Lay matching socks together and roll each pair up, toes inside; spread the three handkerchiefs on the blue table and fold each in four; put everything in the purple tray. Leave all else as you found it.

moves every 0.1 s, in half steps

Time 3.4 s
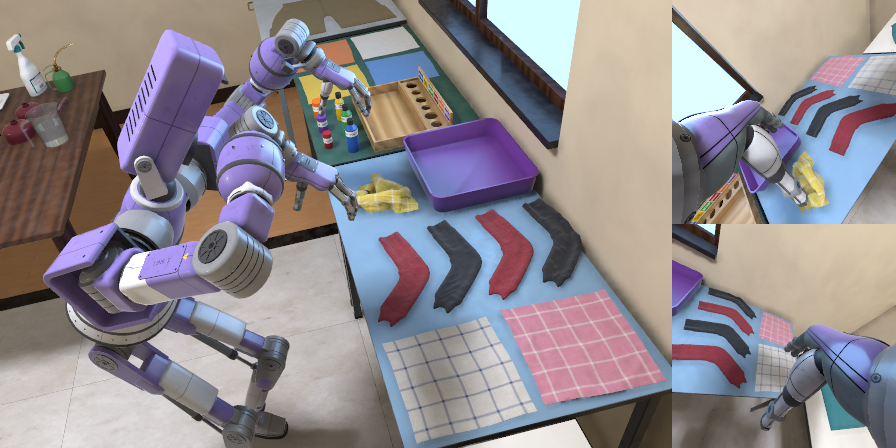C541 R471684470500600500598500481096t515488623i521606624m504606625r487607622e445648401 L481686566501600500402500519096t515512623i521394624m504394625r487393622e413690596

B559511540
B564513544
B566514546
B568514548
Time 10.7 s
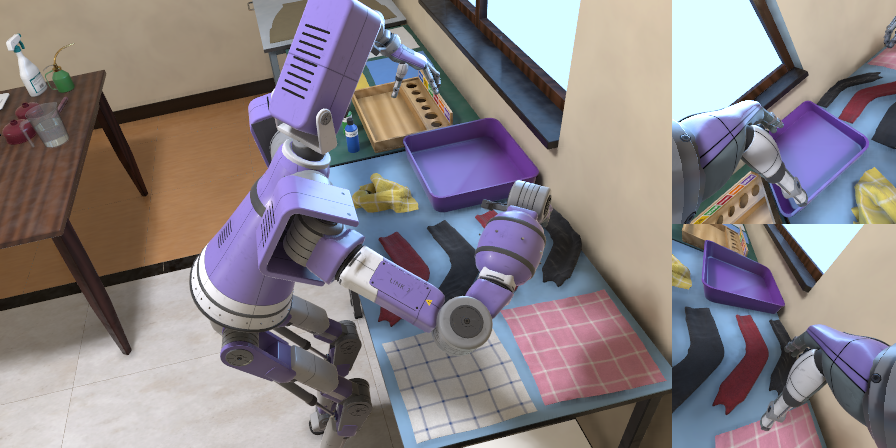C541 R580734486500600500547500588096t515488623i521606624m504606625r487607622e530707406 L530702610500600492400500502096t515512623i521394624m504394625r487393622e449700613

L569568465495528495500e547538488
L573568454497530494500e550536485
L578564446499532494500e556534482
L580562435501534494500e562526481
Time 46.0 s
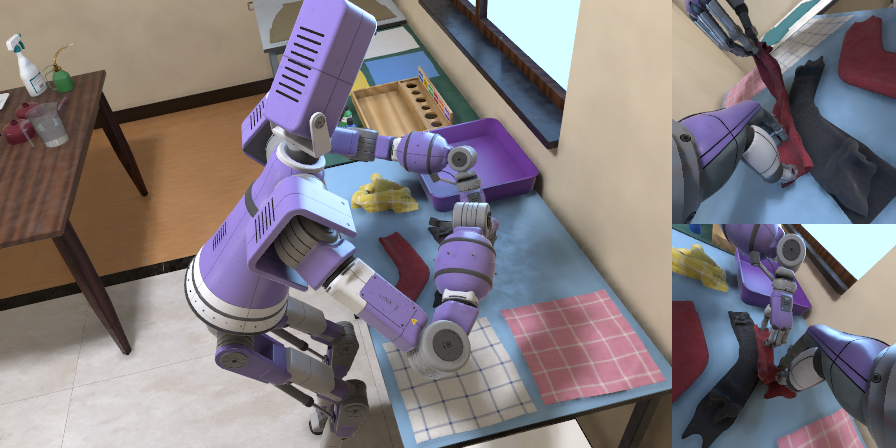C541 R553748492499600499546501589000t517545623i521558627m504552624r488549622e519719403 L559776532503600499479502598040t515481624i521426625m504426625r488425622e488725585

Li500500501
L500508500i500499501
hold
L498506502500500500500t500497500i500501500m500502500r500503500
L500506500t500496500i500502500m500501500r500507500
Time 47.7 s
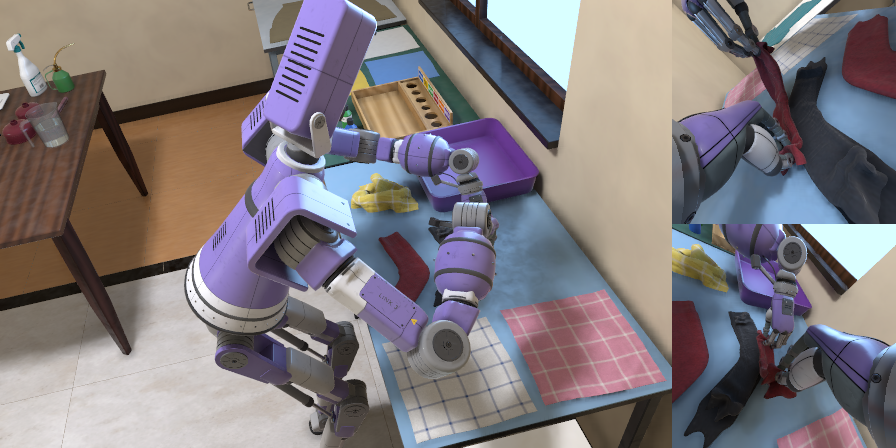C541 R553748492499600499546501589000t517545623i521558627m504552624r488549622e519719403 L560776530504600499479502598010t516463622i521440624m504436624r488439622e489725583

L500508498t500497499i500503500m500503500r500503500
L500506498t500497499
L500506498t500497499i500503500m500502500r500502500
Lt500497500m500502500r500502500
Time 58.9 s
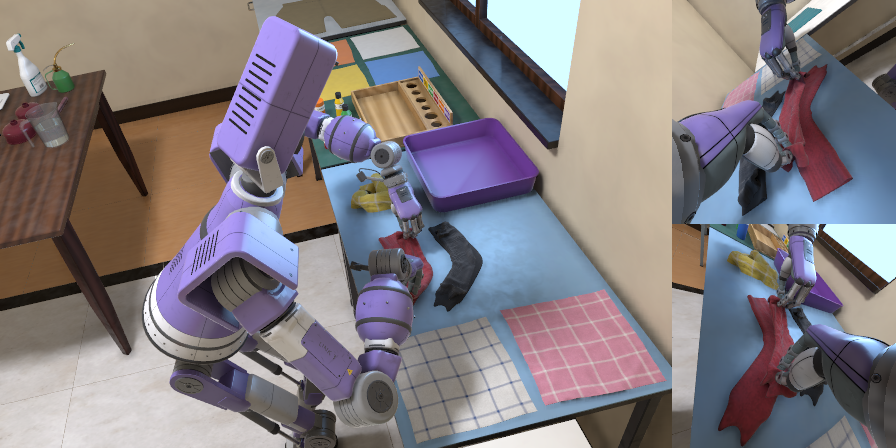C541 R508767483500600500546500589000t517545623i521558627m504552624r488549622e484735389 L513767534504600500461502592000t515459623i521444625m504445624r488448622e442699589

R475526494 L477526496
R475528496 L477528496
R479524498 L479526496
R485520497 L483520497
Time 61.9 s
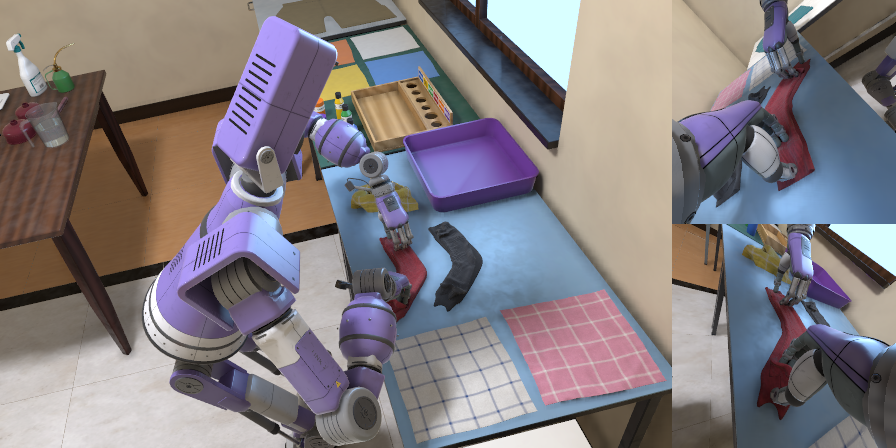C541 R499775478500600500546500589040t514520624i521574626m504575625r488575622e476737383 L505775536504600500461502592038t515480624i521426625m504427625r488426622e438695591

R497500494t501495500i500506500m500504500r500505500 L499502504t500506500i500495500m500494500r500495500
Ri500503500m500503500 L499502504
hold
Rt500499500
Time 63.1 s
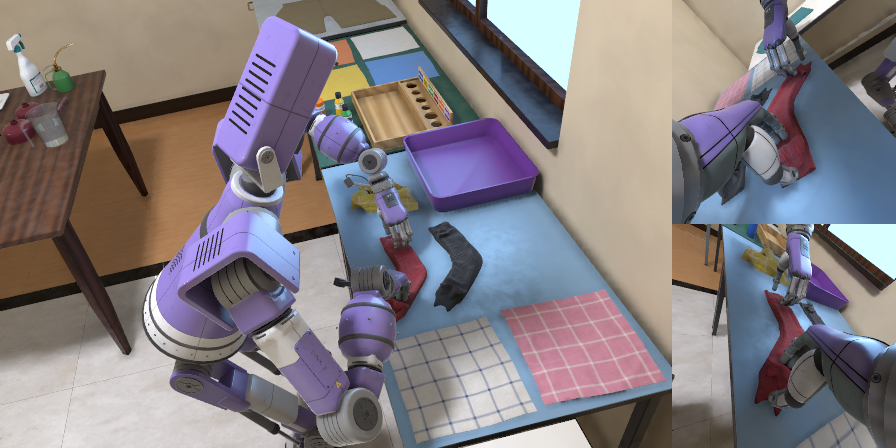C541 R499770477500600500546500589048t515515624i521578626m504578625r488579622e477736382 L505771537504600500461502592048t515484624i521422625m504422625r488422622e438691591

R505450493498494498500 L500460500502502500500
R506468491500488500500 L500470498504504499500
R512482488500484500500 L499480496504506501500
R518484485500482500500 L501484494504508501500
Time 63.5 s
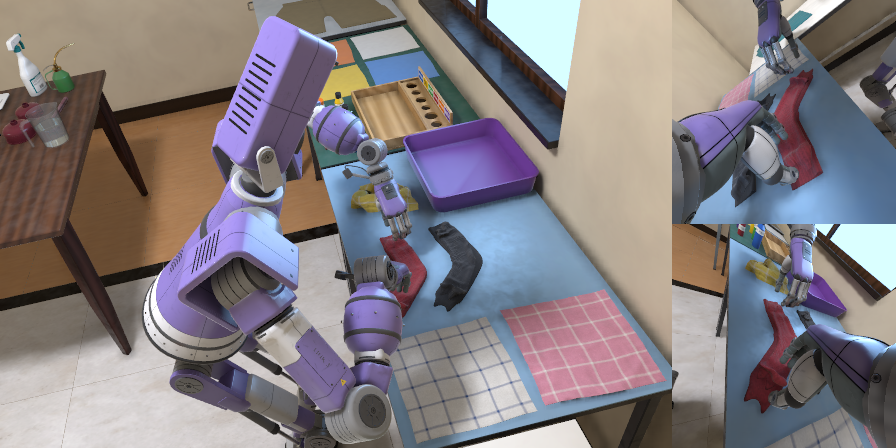C541 R500762475500600500539500592048t515515624i521578626m504579625r488579622e481732380 L505764537504600502464500593048t515485624i521422625m504422625r488422622e438686592

R525486481500482500500 L501486492504508501500
R531488480500482500500 L500486490504508501500
R539490479500482500500 L500488488504508501500
R543490478500480502500 L500490486502508502500
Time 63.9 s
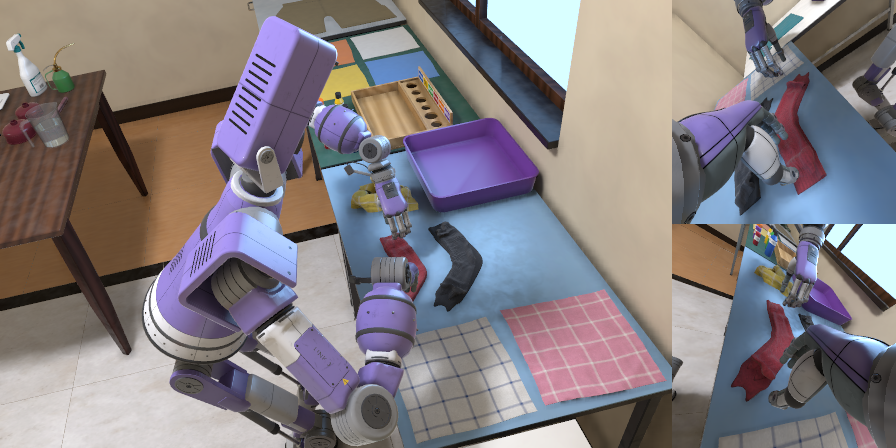C541 R506760471501600499527500596048t515515624i521578626m504579625r488579622e484726376 L505762535503600505469497595048t515485624i521422625m504422625r488422622e439689592

R548490475500480502500 L499490482502506502500
R556492472500482500500 L501490482504508501500
R561492469500482500500 L500492478504508501500
R567494466500482500500 L500492478504508501500
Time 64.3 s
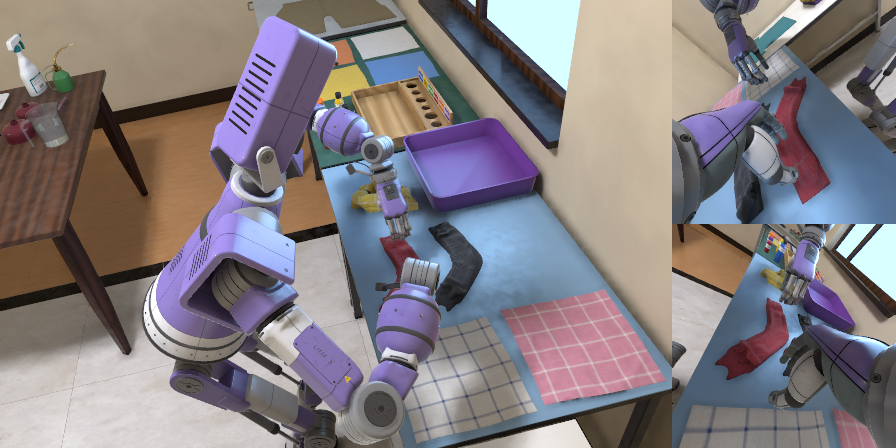C541 R517758465500600500513500599048t515515624i521578626m504579625r488579622e487720374 L505760531503600507475494597048t515485624i521422625m504422625r488422622e441693591

R573494465500480500500 L500492476504508501500
R579494464500480500500e526474508 L499494474504508501500
R585494463500482500500 L499496470504508501500
R588498460500482498500 L499496470504506501500
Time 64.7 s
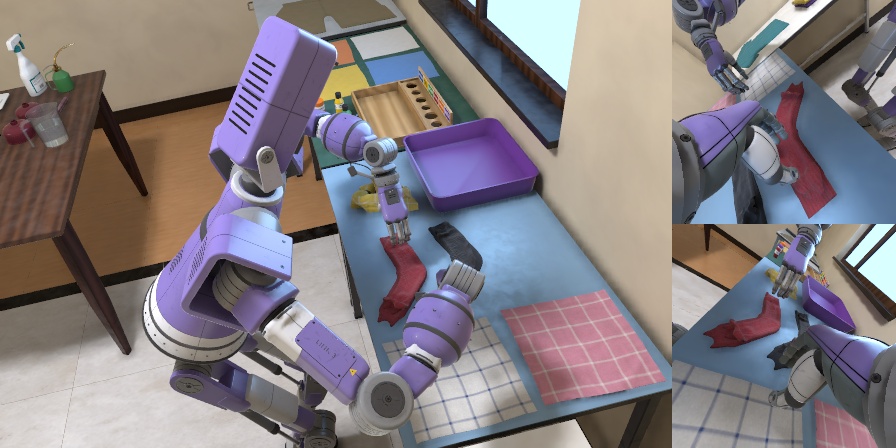C541 R533757458499600500500500600048t515515624i521578626m504579625r488579622e492715376 L505758526502599510480491598048t515485624i521422625m504422625r488422622e444699589

R594498457500480498500 L498496468504508501500
R600498456500480500500 L498496468504508501500
R602498455500482500500 L500498467504508501500
R596500457498484498500 L500498467504506499500
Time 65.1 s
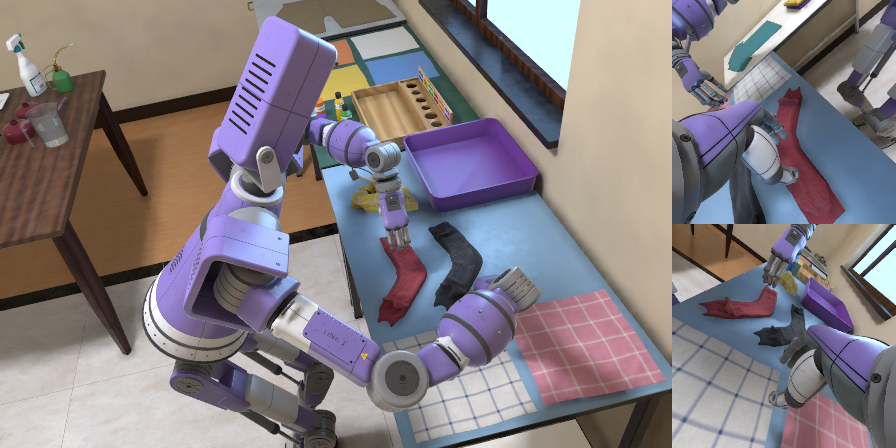C541 R553756449499600501486499599048t515515624i521578626m504579625r488579622e500711384 L504758519502599513485487598048t515485624i521422625m504422625r488422622e448706586

R577500464498488498500 L499500474502504500500
R551500477500492498500 L499500484502504500500
R527500489 L499500492
hold
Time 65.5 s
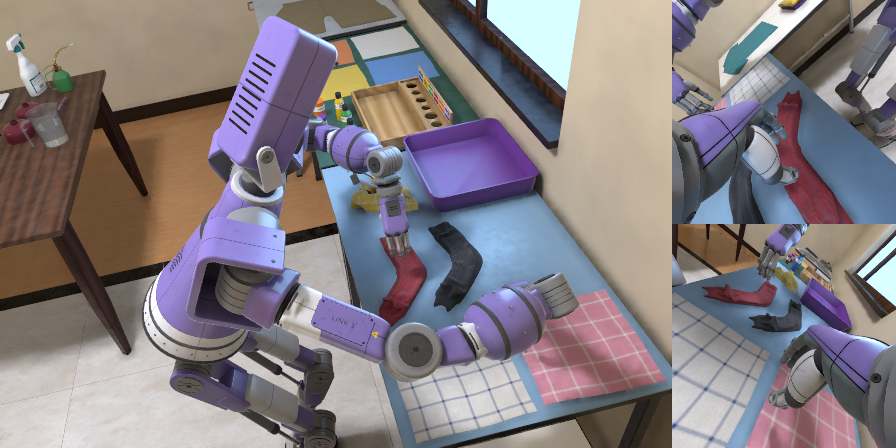C541 R565756444500600501479499598048t515515624i521578626m504579625r488579622e506707394 L504758515502599515488486598048t515485624i521422625m504422625r488422622e451710584

hold
hold
R500502498 L500500490498504500500
L500500478498508500500
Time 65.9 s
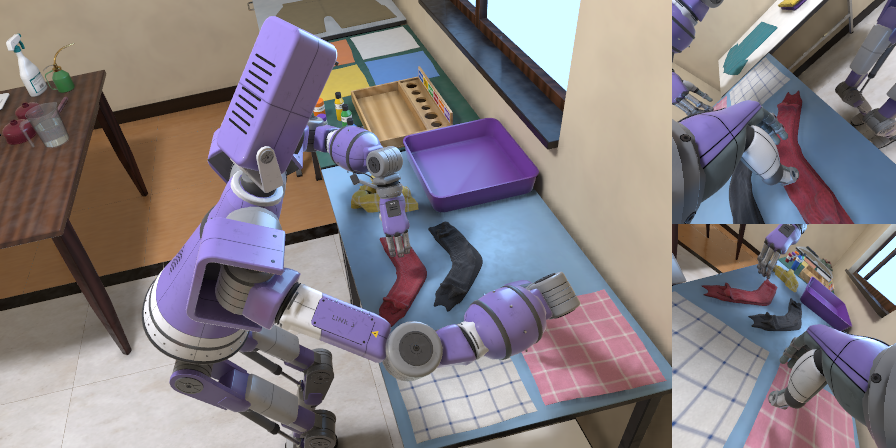C541 R565756444500600500479500598048t515515624i521578626m504579625r488579622e507707394 L504758515503599515488486598048t515485624i521422625m504422625r488422622e452710584

L499502458498516502500
L498504443496524503500
L499504435496528501500
L495506438496530501500
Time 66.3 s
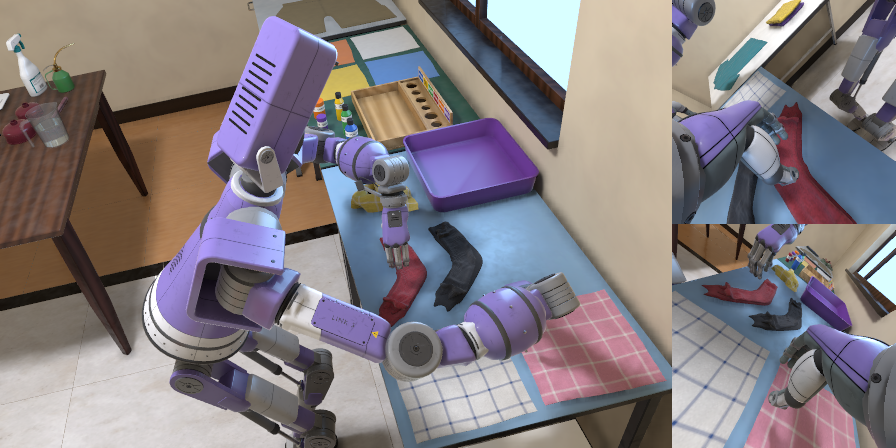C541 R565756444500600500479500598048t515515624i521578626m504579625r488579622e506707394 L504758504504599512504488599048t515485624i521422625m504422625r488422622e459718577

L493510440494530501500
L492512443494530501500
L493512446494530501500
L491514451496530501500
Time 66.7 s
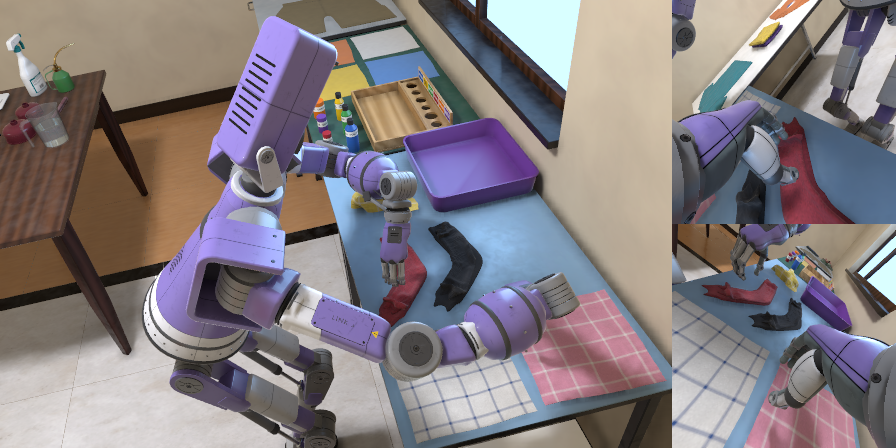C541 R565756444500600500479500598048t515515624i521578626m504579625r488579622e506707394 L503760492505600507526492596048t515485624i521422625m504422625r488422622e467724569

L490518453496530501500
L490520457494528501500
L489524461492522503500
L487532464492516503500
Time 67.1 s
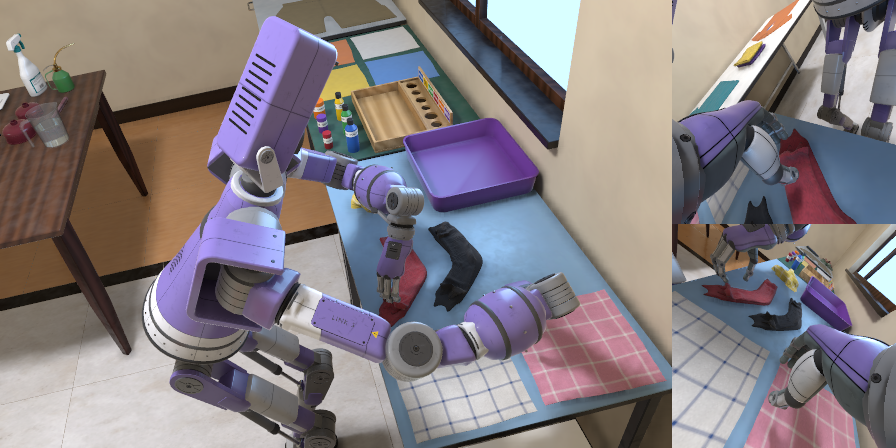C541 R565756444500600500480500598048t515515624i521578626m504579625r488579622e506707394 L501765483505600502544496590048t515485624i521422625m504422625r488422622e472729561

L487542472492508503500
L489548482492502503500
L494540491492500503500
L498526498
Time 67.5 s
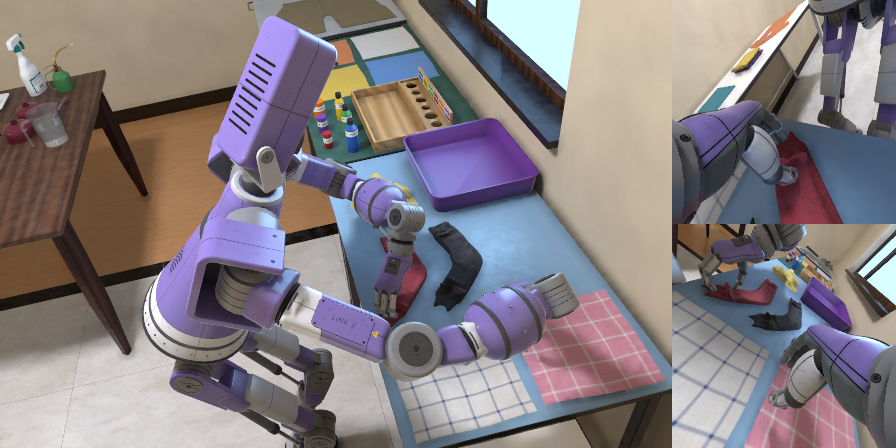C541 R565756444500600500479500598048t515515624i521578626m504579625r488579622e506707394 L499773478502600497547502588048t515485624i521422625m504422625r488422622e470733558

L500512500
hold
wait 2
L500502500
L500508500
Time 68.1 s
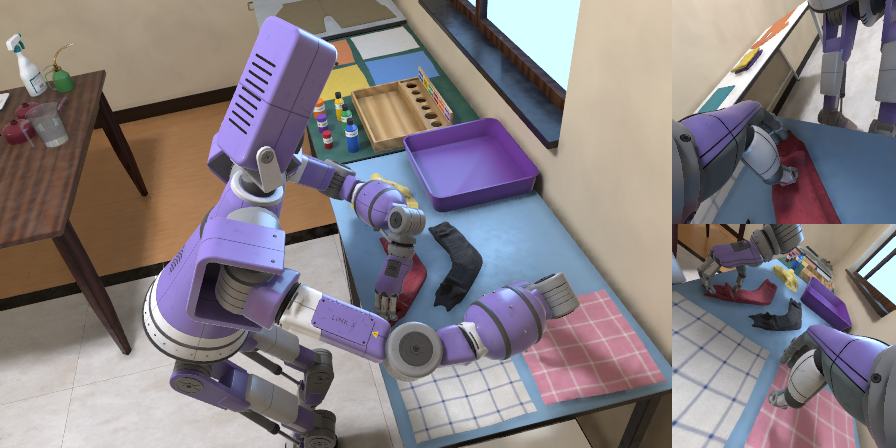C541 R565756444500600500480500598048t515515624i521578626m504579625r488579622e506707394 L499775478502600497547502588048t515485624i521422625m504422625r488422622e469733558

L500510500
L500508500
hold
hold
L500504502t501498500r500504500
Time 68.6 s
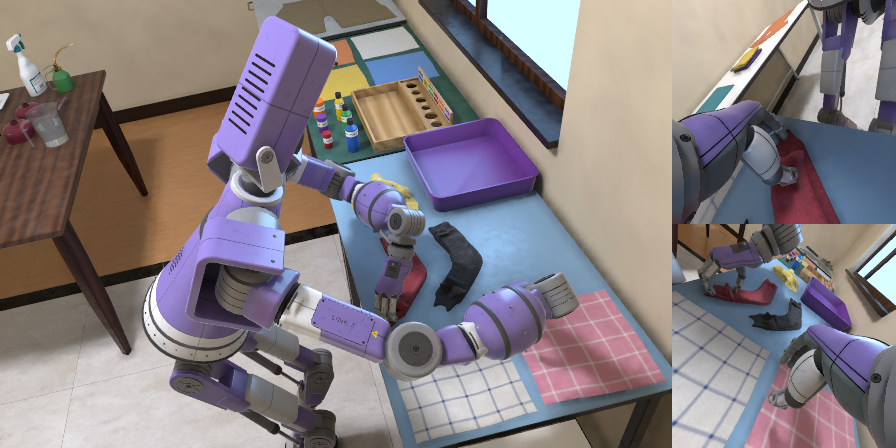C541 R565756444500600500480500598048t515515624i521578626m504579625r488579622e506707394 L499776478502600497547502588048t514485624i521422625m504422625r488422622e469733558

L501504504t501493500i500503500m500501500r500505500
L503504506t501495500i500504500m500504500r500504500
hold
L503504504t500496500i500504500m500504500r500503500
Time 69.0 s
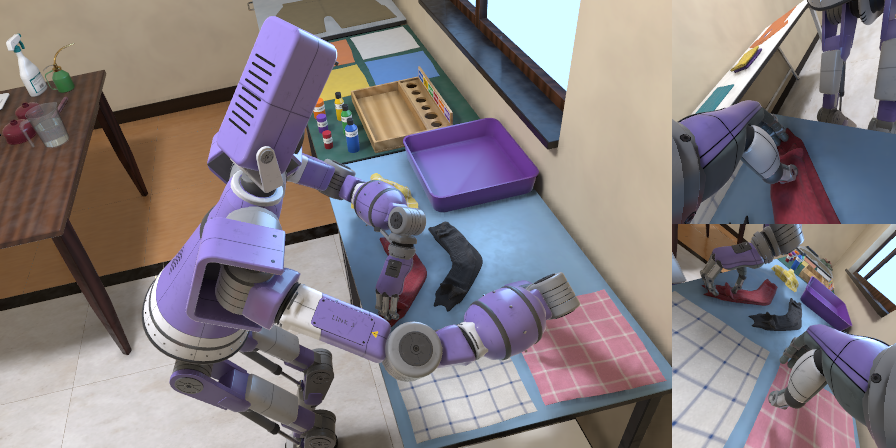C541 R565756444500600500479500598048t515515624i521578626m504579625r488579622e506707394 L499776479502600497547502588041t515481624i521426625m504425625r488426622e469733558

L501504506m500504500
L503504506i500504500m500504500r500504500
L503504504t501497500i500504500m500504500
L503504504m500504500r500504500
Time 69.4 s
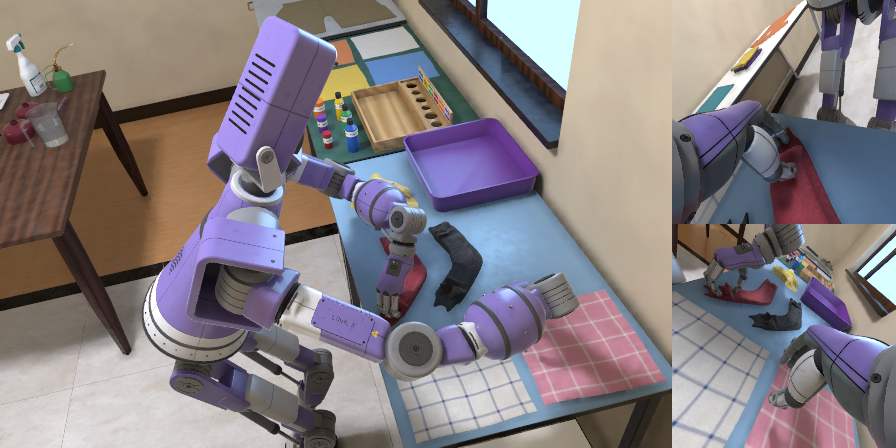C541 R565756444500600500479500598048t515515624i521578626m504579625r488579622e506707394 L500776480502600497547502588033t515478624i521430625m504429625r488430622e469733559

L501504506t500498500i500504500m500504500
L501504506t500498501m500504501r500505500
L503504506t500498501i500503500m500504500
L503504506t501497501i500504500m500505500r500505500
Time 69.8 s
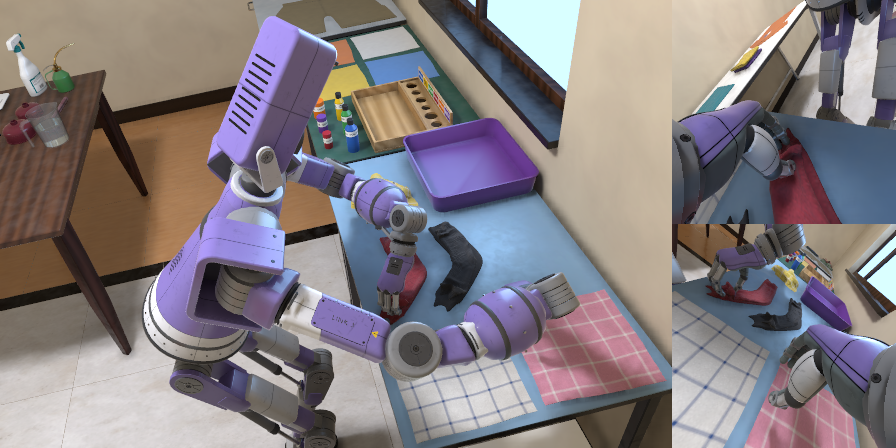C541 R565756444500600500480500598048t515515624i521578626m504579625r488579622e506707394 L500776481502600497547502588025t514474624i521434625m504434626r488435622e468733559

L503504506t501497501m500505500
L503504506t500497500i500504500m500505500r500505500
Lt500496500i500504500m500504500
L503506506t500496500i500504500m500505500r500505500
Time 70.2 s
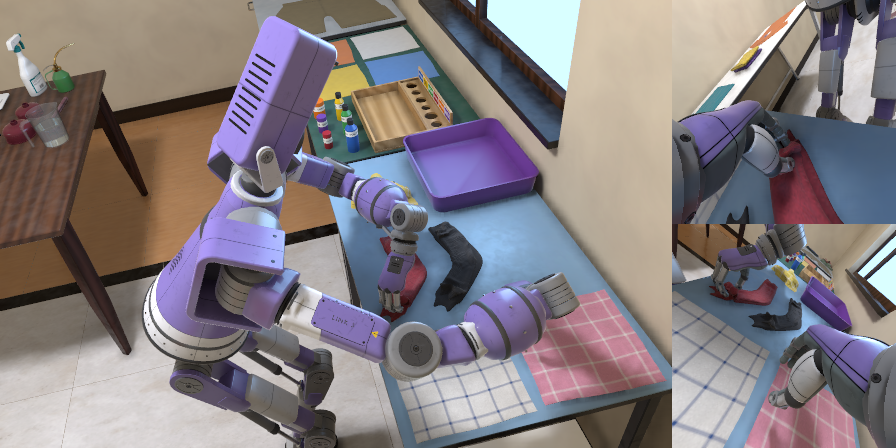C541 R565756444500600500480500598048t515515624i521578626m504579625r488579622e506707394 L501776482502600497547502588014t514469624i521439625m504440625r488440622e468732560

L503504506i500504500
L503504506t500496500i500504500m500505500r500506500
L503504504t501496500i500504500m500506499r500506500
L503504504i500505500r500506500
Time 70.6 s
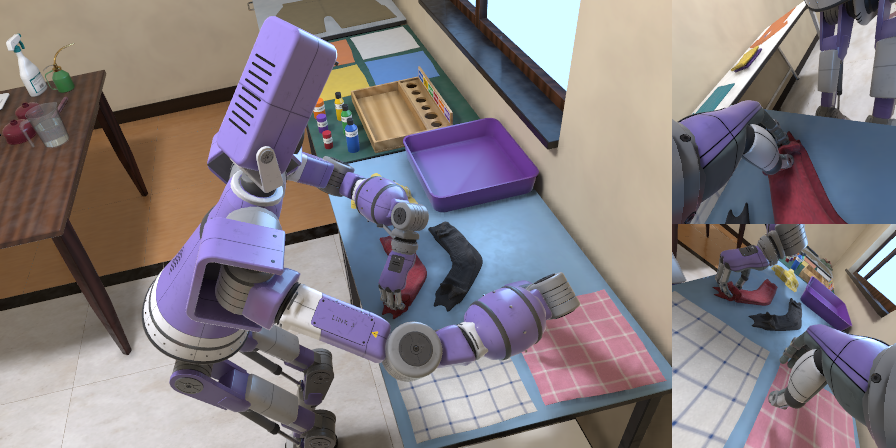C541 R565756444500600500480500598048t515515624i521578626m504579625r488579622e506707394 L501776483502600497547502588005t515465624i521443625m504446625r488447622e468732560

Lt500496500i500505500m500506500r500506499
L500504502t500496500i500505500m500505500r500505499
Lt500495500i500506500m500506500
Lt500499500i500507499r500502500
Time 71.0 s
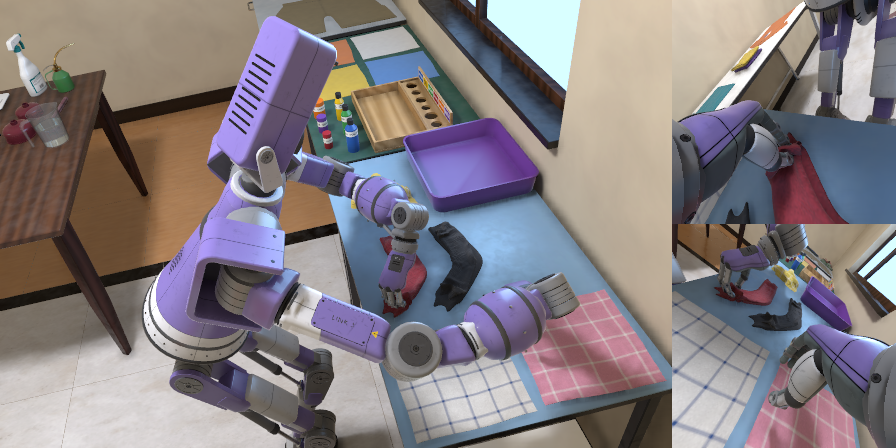C541 R565756444500600500480500598048t515515624i521578626m504579625r488579622e506707394 L501775483502600497547502588002t515464625i521446626m503449627r488452621e468732560

Li500508498
Lt501492498i499506498m501505498
Lt501486496i499507497m501505497
Lt502483495i499508497m501506497
Lt502483495
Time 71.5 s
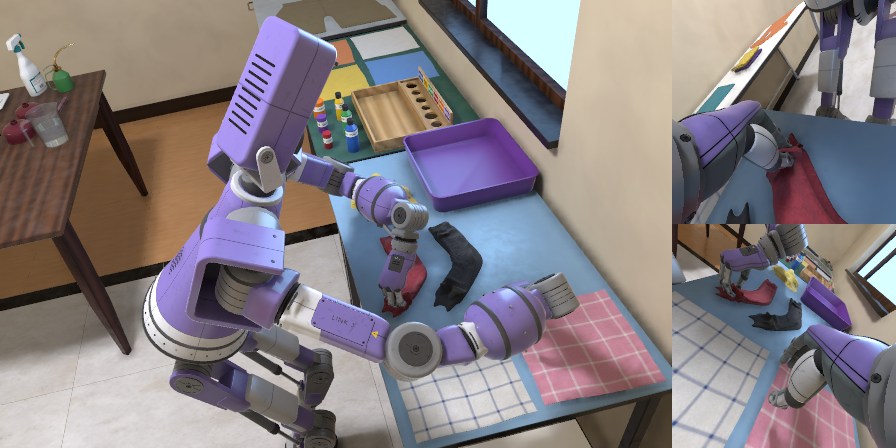C541 R565756444500600500480500598048t515515624i521578626m504579625r488579622e506707394 L501775483502600497547502588000t515465625i522450626m504450627r488453621e468732560

hold
Lm501507497
Lt502482495
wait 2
Li498509497
hold
L500500500
L500502502496500503500
L503504504492500503500
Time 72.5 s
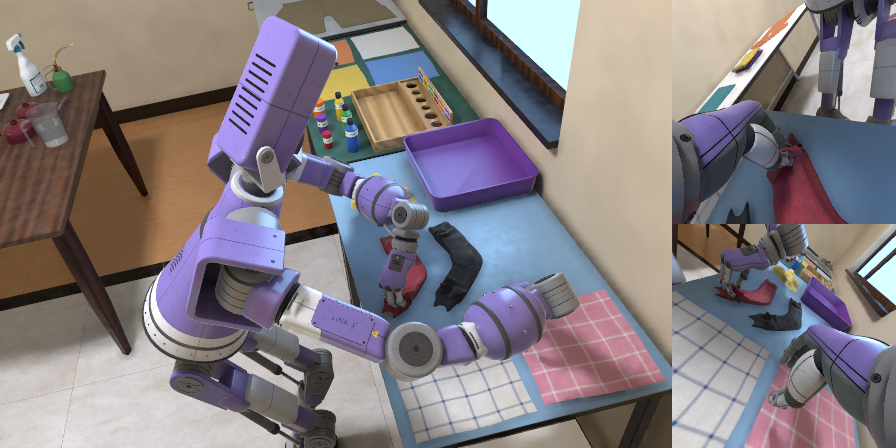C541 R565756444500600500479500598048t515515624i521578626m504579625r488579622e506707394 L501775483501600495547504588000t514464626i520448626m504450627r488453621e468732560

L503500506489500506500
L503498508483500509500
L506496511478498512500
L506494511476498514500
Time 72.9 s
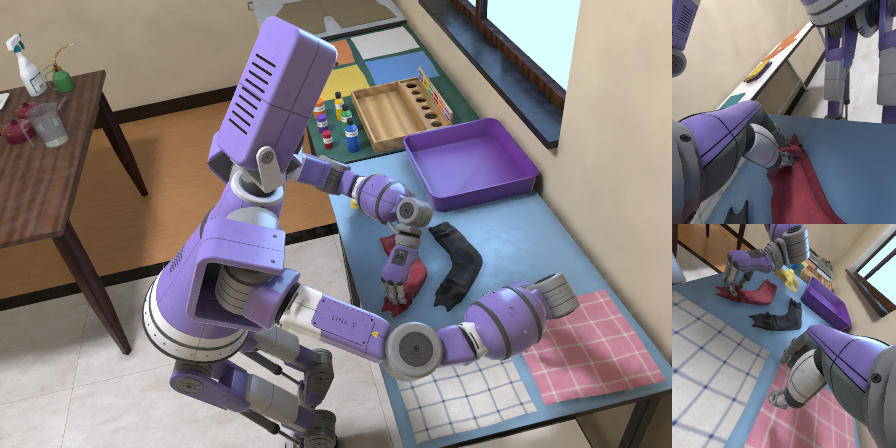C541 R565756444500600500480500598048t515515624i521578626m504579625r488579622e506707394 L502774484495598483546518587000t514464626i520448626m504450627r488453621e466732562

L506492511476500514500
L506492511476500512500
L508492513476500512500
L506494513478500512500
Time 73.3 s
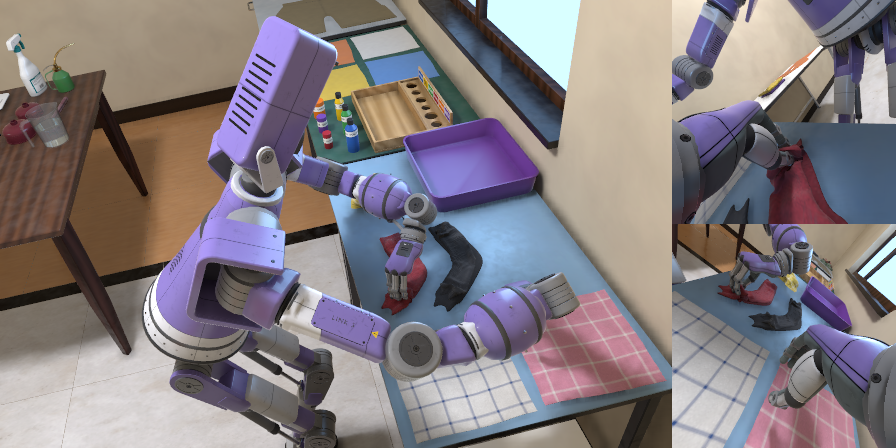C541 R565756444500600500480500598048t515515624i521578626m504579625r488579622e506707394 L503773486486593466544537582000t514464626i520448626m504450627r488453621e464733562

L506496513478500512500
L508496511478500512500
L508500513476500512500
L509502515476500512500
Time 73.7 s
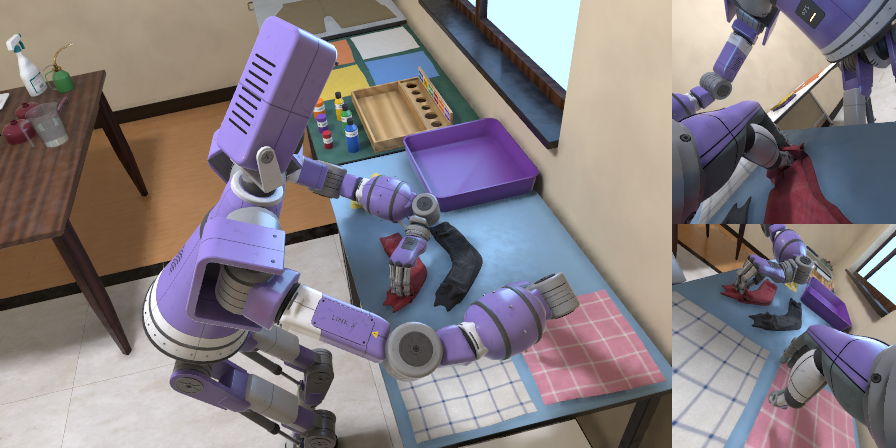C541 R565756444500600500480500598048t515515624i521578626m504579625r488579622e506707394 L504772488478584451540554575000t514464626i520448626m504450627r488453621e463734560

L507506515478500512500
L506506513480500512500
L506506511483500509500
L506504509489500506500
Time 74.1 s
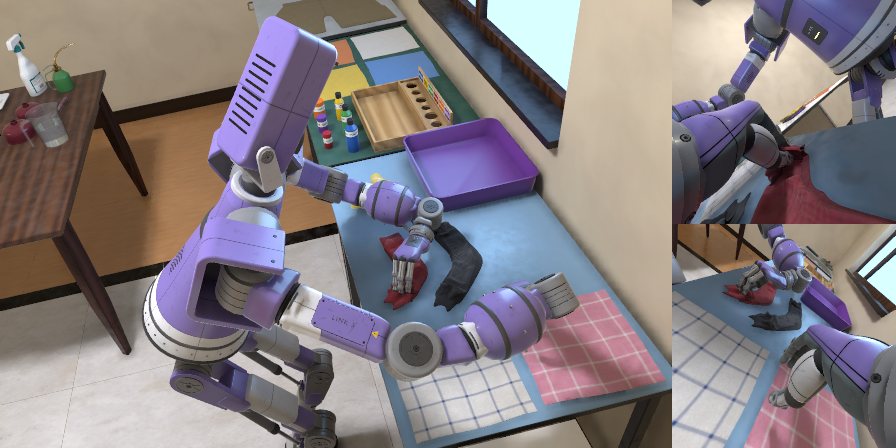C541 R565756444500600500480500598048t515515624i521578626m504579625r488579622e506707394 L505772490473575440535566566000t514464626i520448626m504450627r488453621e464736557

L503502504
hold
hold
L500498498500502502500t502484495i500509497m501506496
L498492498t501487496i500506498m500504497r500498500
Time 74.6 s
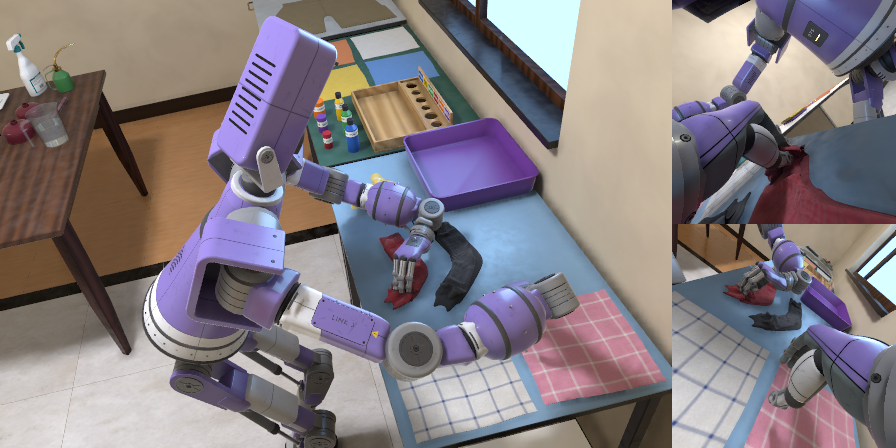C541 R565756444500600500480500598048t515515624i521578626m504579625r488579622e506707394 L505772490471574439535567565000t515464626i521448626m504450627r488453621e465737557

L500484502506502497500t501497498i501495500m500495498r500493500
L503480508511500494500t500495499i500497501m500498499r500494500
L503480506517500491500t500501499i500494499m501492499r500493500
L500484502519500491500t500498499i500494500m501497499
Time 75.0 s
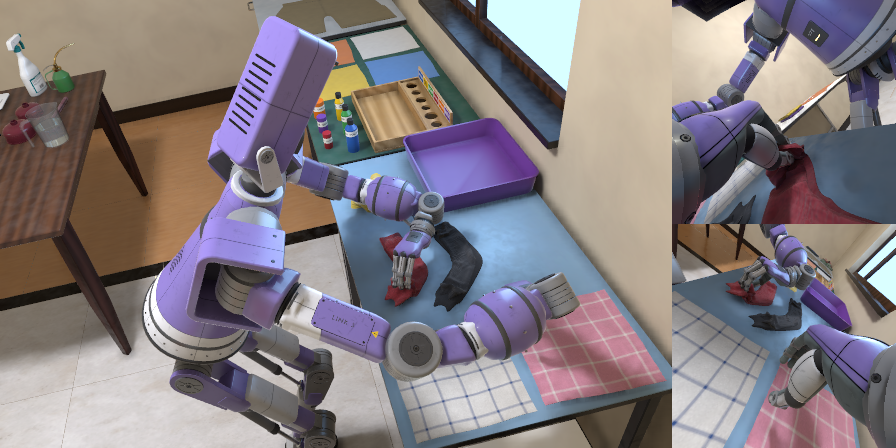C541 R565756444500600500479500598048t515515624i521578626m504579625r488579622e506707394 L506769491474579445537561570002t515463625i521445627m504445626r488447621e465735559

L500484498519500491500t500504499i500490497m500492499r500492500
L499486496517500491500t500501500i500497499m500499500r500497500
L499488496518500489500t500507500i500496499m500495500r500493500
L497492496518500489500t500504500i500499501r500496500
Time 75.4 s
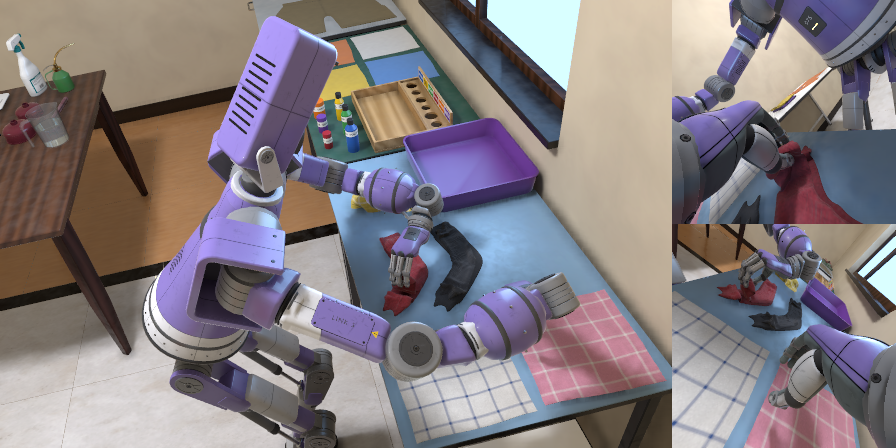C541 R565756444500600500479500598048t515515624i521578626m504579625r488579622e506707394 L506767491480587456541548577011t515465624i521439625m504440625r488441621e465732563

L498492498519500491500t500509500i500493501m500492500r500491500
L497494496519500491500t500503500i500498500m500498500r500497500e508482513
L499494496519500491500t500507500i500494500m500494500r500494500
L497496496517500491500t500502500i500499500m500498500r500499500
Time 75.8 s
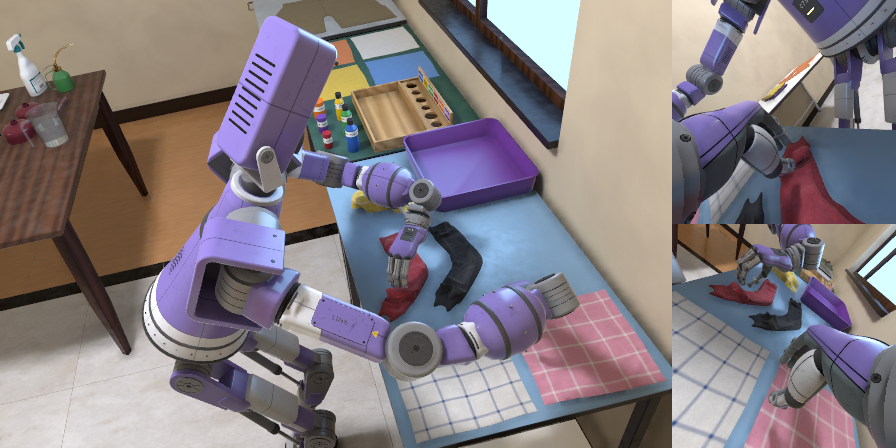C541 R565756444500600500480500598048t515515624i521578626m504579625r488579622e506707394 L506765491486594468544535583023t515472624i521434625m504435625r488434621e466729565

L497498496518500489500t500507500i500493500m500493500r500493500
L497498494518500489500t500502500i500498500m500498500r500498500
L497498492519500491500t500507500i500493500m500493500r500493500
L497498492519500491500t500502500i500498500m500498500r500498500
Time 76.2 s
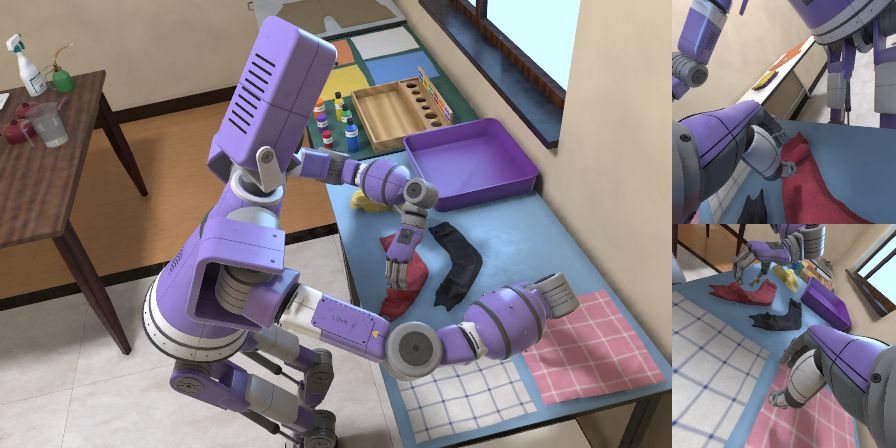C541 R565756444500600500479500598048t515515624i521578626m504579625r488579622e506707394 L505765491493598481546520586033t514477624i521429625m504429625r488429621e468727566

L497498492517500491500t501507500i500493500m500493500r500493500
L495498493518500489500t501502500i500499500m500499500r500499500
L495498493518500489500t500507500i500493500m500494500r500494500
L496500491518500489500t500502500i500498500m500499500r500498500
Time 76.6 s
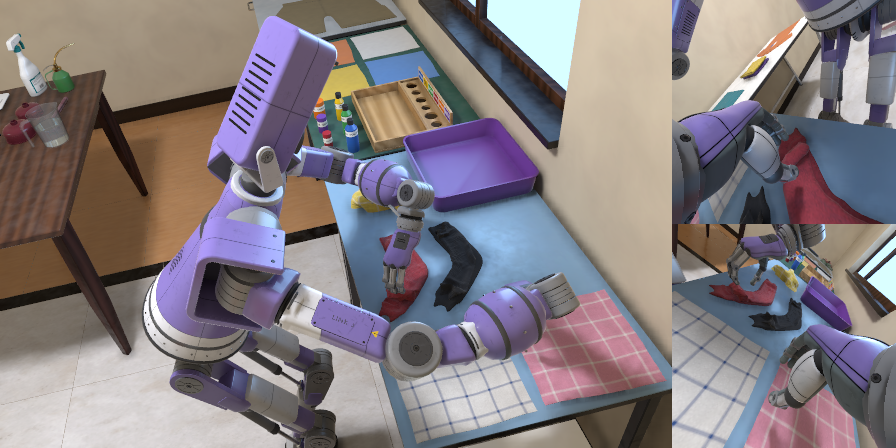C541 R565756444500600500479500598048t515515624i521578626m504579625r488579622e506707394 L505765490501600494547505588043t515482624i521424625m504424625r488424621e470726565

L496500491519500491500t500507500i500493500m500493500r500493500
L494500491519500491500t500502500i500499500m500498500r500498500
L494500491519502491500t500506500i500494500m500493500r500494500
L494500491517502491500t500502500i500499500m500498500r500499500
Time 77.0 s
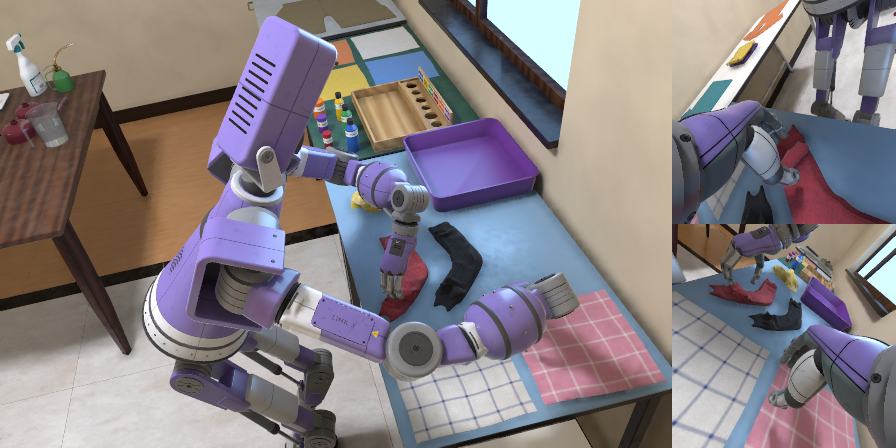C541 R565756444500600500479500598048t515515624i521578626m504579625r488579622e506707394 L504765488507599507547490587053t515487624i521419626m504419625r487418621e473726563

L497498492513500494500t500504500i500496500m500496500r500496500
L497500496508498497500
hold
hold
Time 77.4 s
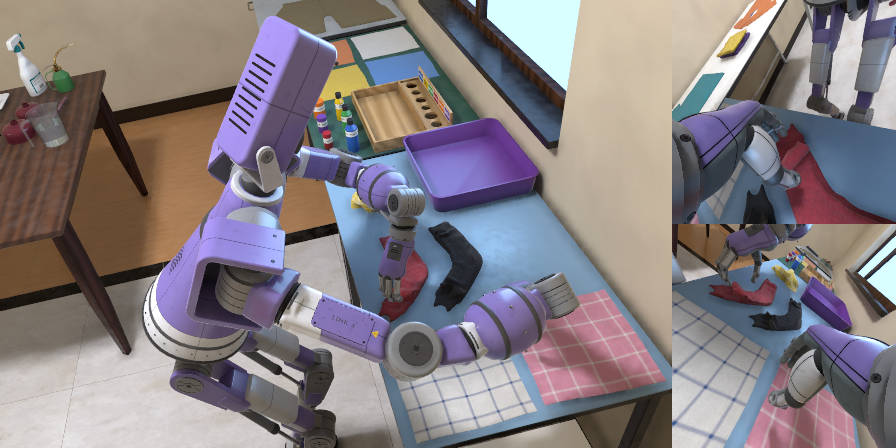C541 R565756444500600500479500598048t515515624i521578626m504579625r488579622e506707394 L504765487511598514547483587061t515491624i521415626m504415625r487415621e475726561

hold
L500500500500496498500
L500500500500492498500m500501500r500501500
L500500500498482498500
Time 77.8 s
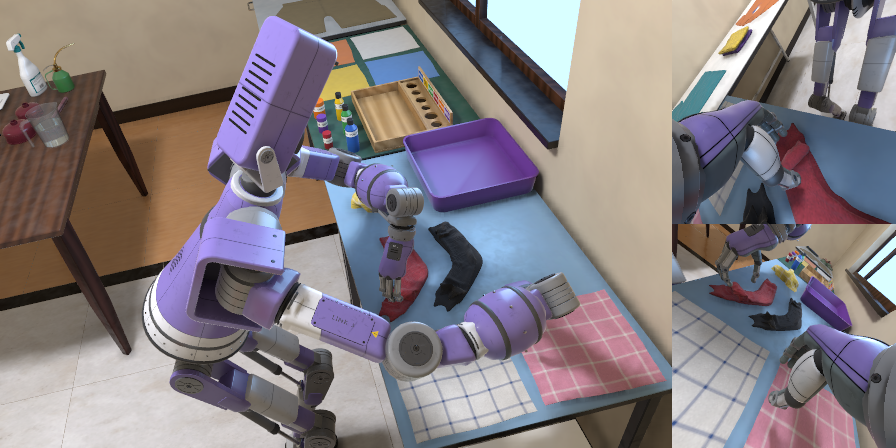C541 R565756444500600500480500598048t515515624i521578626m504579625r488579622e506707394 L504765487511598514543482589061t515491624i521415626m504415625r487415621e474726561

L500500498497474496500t500499500m499500500
L498500498497468494500t500494500i500502500m500501500r500501500
L498500498495468495500t500498500m500502500r500502500
L500500498495468497500t500497500
